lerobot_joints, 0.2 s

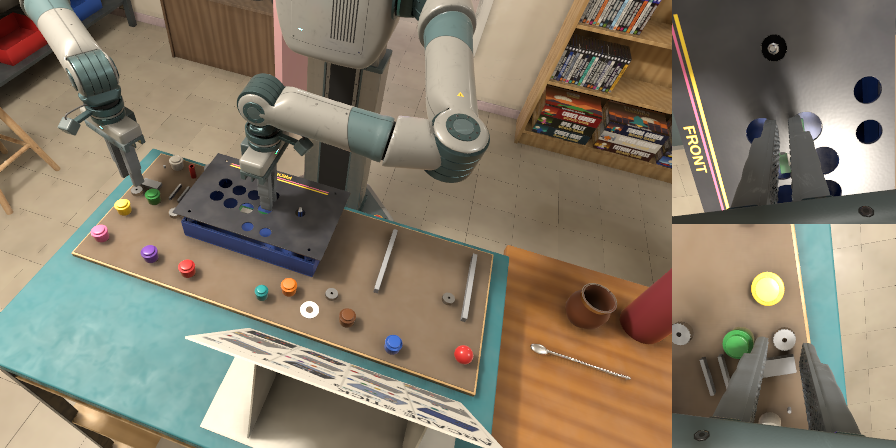R joints 88 53 -97 110 -94 82 -105, 569 -299 73, 0 0 -100, -30 -95 0, 32. L joints 80 20 -84 108 -98 96 -3, 534 23 93, 0 1 -100, 100 1 0, 10. Torso joints 711. Base. Camera 1128 320 825, -62 -15 -77, -32 94 8
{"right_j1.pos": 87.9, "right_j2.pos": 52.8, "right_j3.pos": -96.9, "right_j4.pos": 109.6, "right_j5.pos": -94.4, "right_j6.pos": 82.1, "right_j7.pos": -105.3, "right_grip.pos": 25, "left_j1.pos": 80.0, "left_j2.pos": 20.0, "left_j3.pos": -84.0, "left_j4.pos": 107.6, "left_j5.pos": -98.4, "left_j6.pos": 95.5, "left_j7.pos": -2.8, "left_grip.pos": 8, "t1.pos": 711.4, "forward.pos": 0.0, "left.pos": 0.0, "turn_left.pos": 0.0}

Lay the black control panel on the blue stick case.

{"right_j1.pos": 87.9, "right_j2.pos": 52.8, "right_j3.pos": -96.9, "right_j4.pos": 109.6, "right_j5.pos": -94.4, "right_j6.pos": 82.1, "right_j7.pos": -105.3, "right_grip.pos": 25, "left_j1.pos": 79.0, "left_j2.pos": 20.1, "left_j3.pos": -84.6, "left_j4.pos": 107.5, "left_j5.pos": -99.6, "left_j6.pos": 94.8, "left_j7.pos": -3.0, "left_grip.pos": 0, "t1.pos": 711.5, "forward.pos": 0.1, "left.pos": 0.2, "turn_left.pos": 0.0}
